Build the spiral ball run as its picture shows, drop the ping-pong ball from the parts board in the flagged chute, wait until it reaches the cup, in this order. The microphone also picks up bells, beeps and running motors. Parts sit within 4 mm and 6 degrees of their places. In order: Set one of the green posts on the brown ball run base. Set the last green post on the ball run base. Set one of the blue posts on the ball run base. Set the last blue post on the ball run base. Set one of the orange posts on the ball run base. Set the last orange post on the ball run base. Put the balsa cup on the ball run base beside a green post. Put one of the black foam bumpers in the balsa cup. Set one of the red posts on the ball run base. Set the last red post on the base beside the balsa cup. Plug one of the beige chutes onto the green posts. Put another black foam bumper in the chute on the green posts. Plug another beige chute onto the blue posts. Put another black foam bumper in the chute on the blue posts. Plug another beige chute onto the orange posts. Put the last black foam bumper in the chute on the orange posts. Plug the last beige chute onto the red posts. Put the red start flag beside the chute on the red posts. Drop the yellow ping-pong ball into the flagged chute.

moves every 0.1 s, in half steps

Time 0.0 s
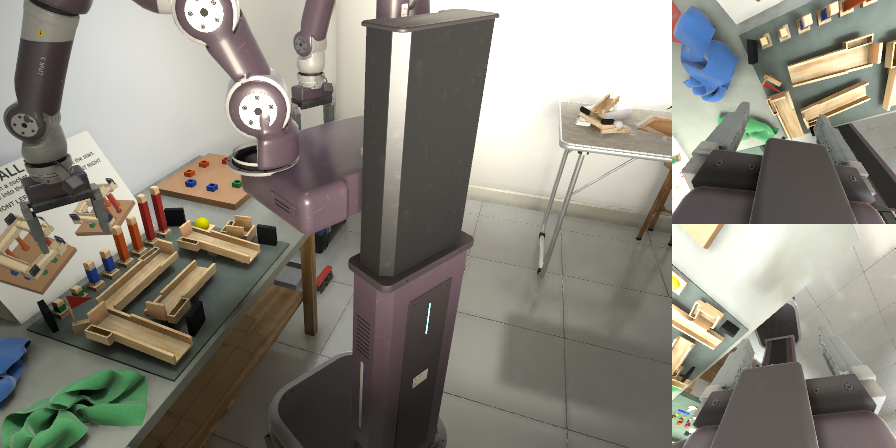C532 R485614543501600500578500563094e511495525 L380623430501600500578499562094e417506436

R503498500 L503498500
B503496500
B509485500
B517472500
B524461500
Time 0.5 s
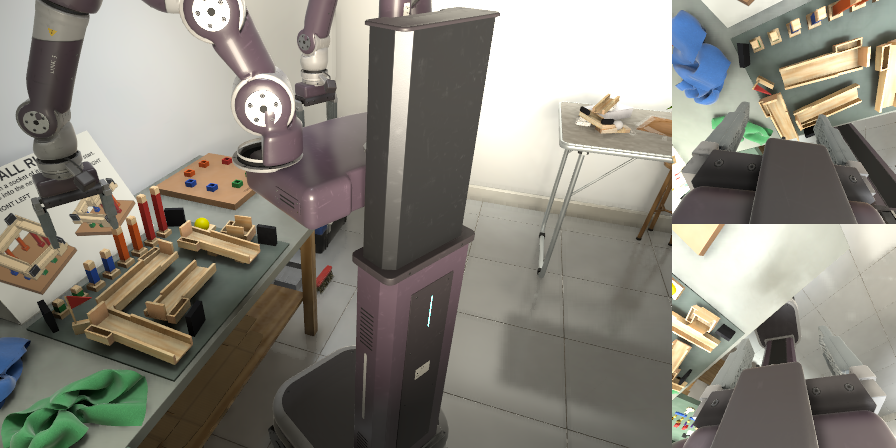C532 R488613550501600500578499563094e513495532 L383623438501600501578499562094e419506442

B528455500
B528455500
B525461500
R497498493 B518472500
B509486500
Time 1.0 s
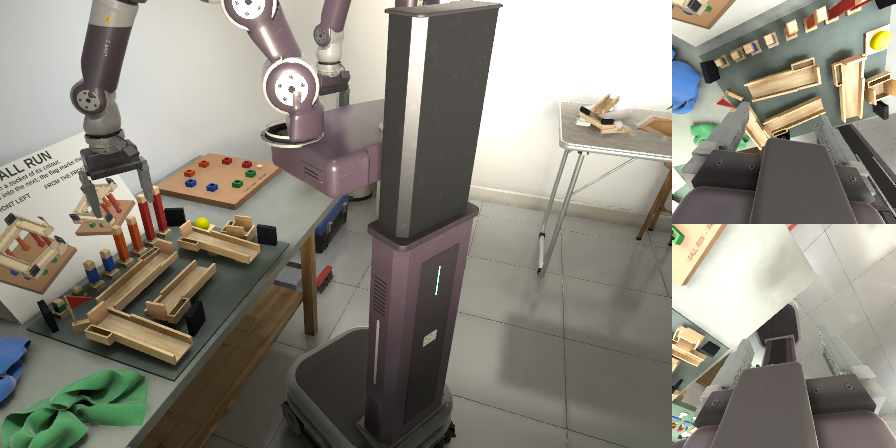C532 R496614574500600499578500563094e521495555 L390623462501600500578500562094e427506465

hold
hold
hold
hold
hold
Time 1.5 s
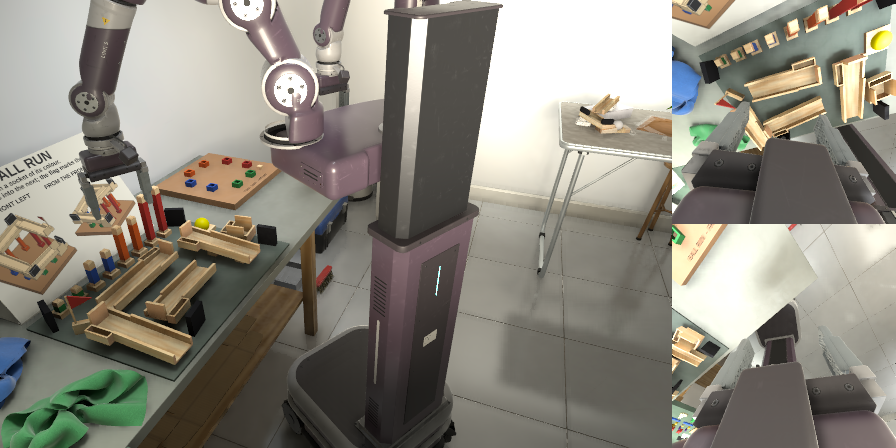C532 R496614573501600500578500563094e521495556 L390623461501600501578499562094e427506466

hold
hold
hold
R503502500 L503500500
R504514501e500514500 L502512501e500514500
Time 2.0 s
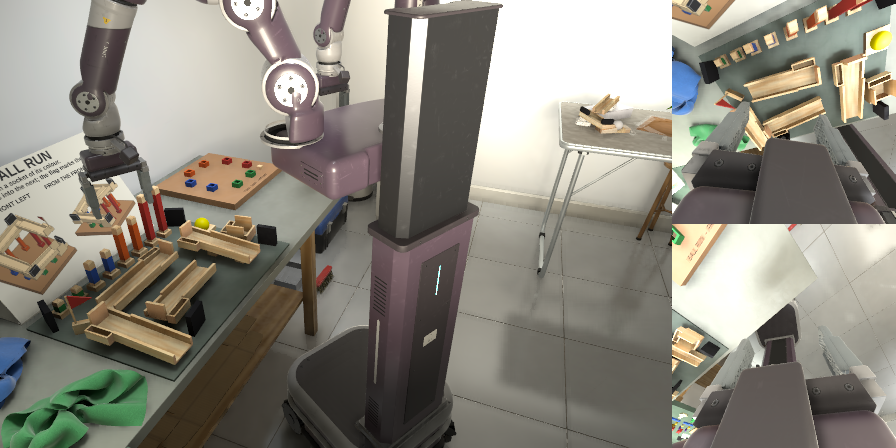C532 R496615573501600500578500563094e521495556 L390624461501600501578499562094e427506466

R503528502e501528498 L503526502e500528500
R503532500e502536497 L504532501e503536500
R501526498e501528498 L503526500e503528500
Re500514500
hold
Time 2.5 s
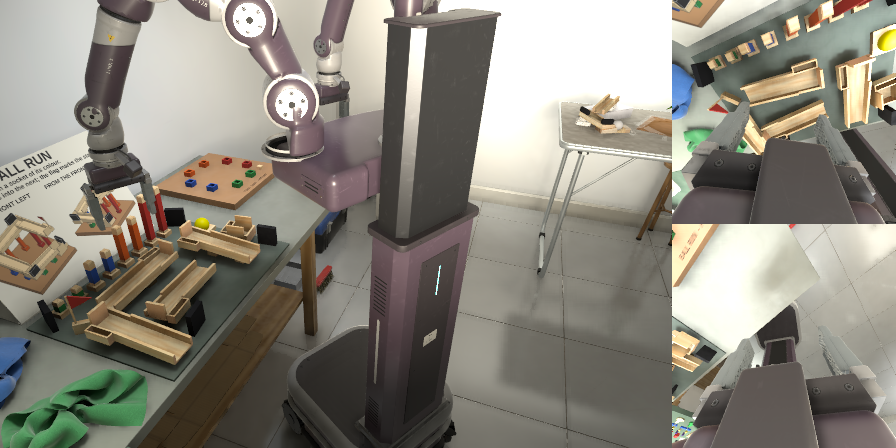C532 R496621573501600500578500563094e521502556 L390630461501600500578499562094e427513466

hold
hold
hold
R524500508500508500500 L489496495500494500500
R550500516500518500500 L474500488500486500500
R577498524500526500500 L454520482499478502500
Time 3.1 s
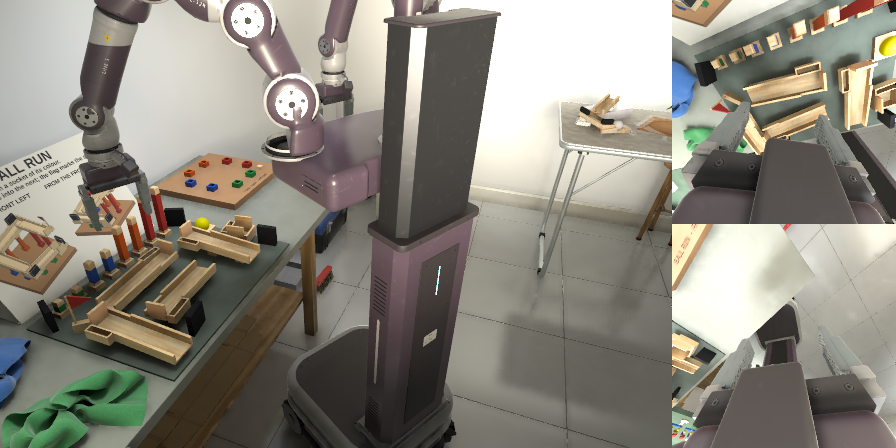C532 R500621575500600500581500558094e524501557 L387630460501600501575499566094e426514466

R596498528500534500500 L439544475499470502500
R604500531500536500500 L430556471499466502500
R605500532501538498500 L426558469500464503460
R608500532501538498500 L425558470500464503460
R609500530500538497500 L430560471499466502460
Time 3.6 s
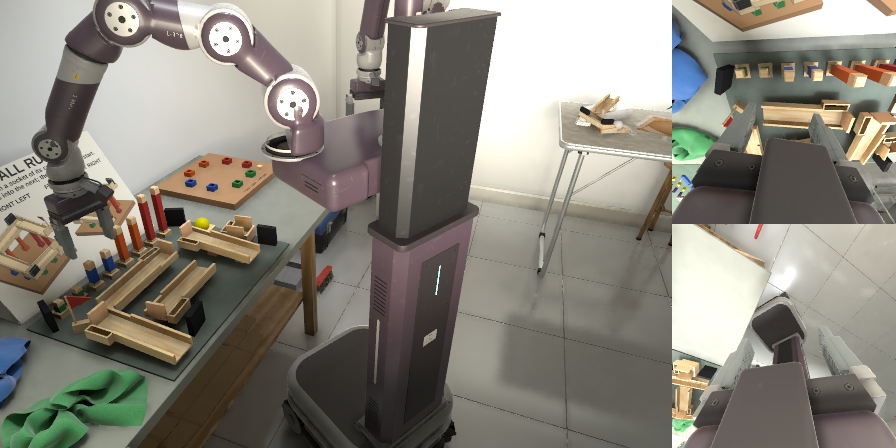C532 R525621583499600499595501530094e538499561 L369644453501600501552499585062e412532461

R610500525501538496500 L439570475498470503472
R611500521501538496500 L451576479498476503500
R611500514501538496500 L469568488499486504500
R612502505501538496500 L489550495499494504500
R616502493500538497500 L498526499
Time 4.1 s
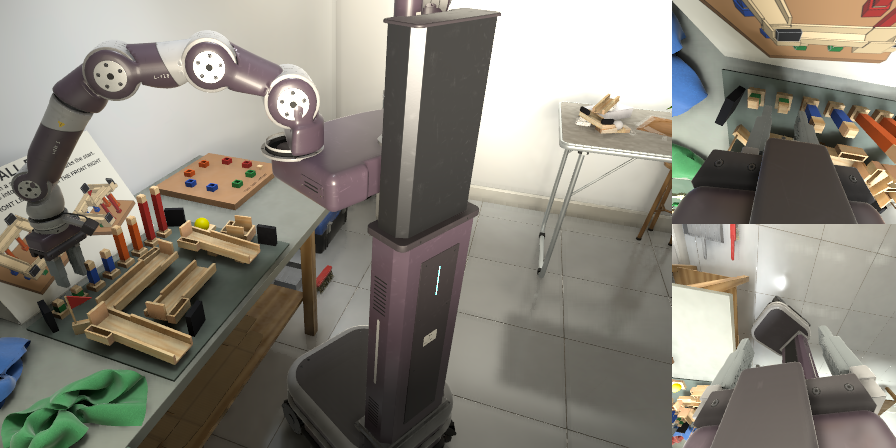C532 R552621588499600499600501496094e553499564 L358662449501600500536499593034e404552458

R616504483500536497500 L502508501
R613504473501536496500
R611504467501536496500
R610504464500536497500
R606504466498534496500
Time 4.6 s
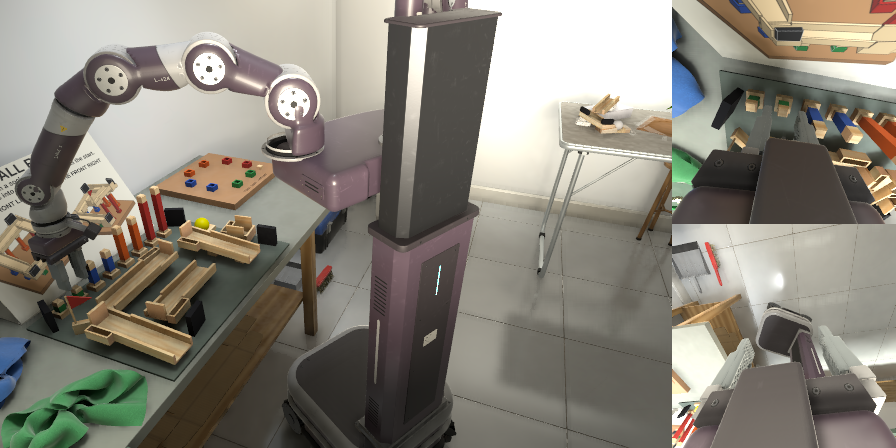C532 R581622581498600500593502464094e570500561 L358663449500600500536500593034e404553458

R587502472498528496500
R562502479498520496500
R535500489
R514500495498504499500
hold
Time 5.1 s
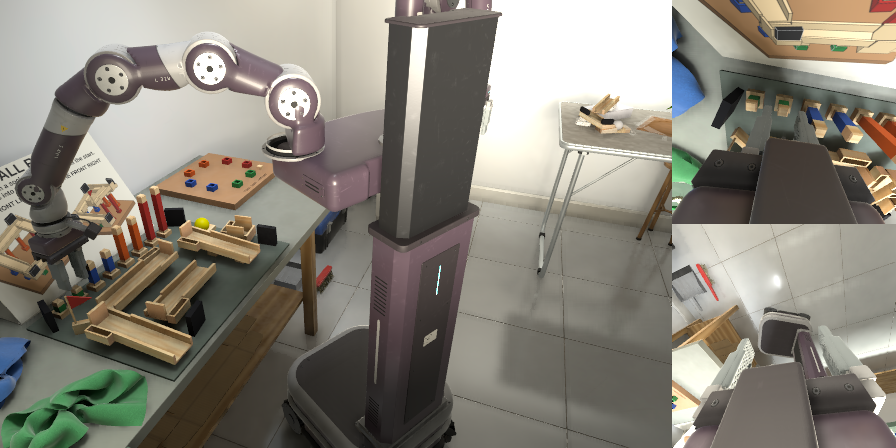C532 R594623577499600500587500450094e577501559 L359663449500600500536500593034e404553458

hold
hold
hold
R502500501
R503500502 L503496500
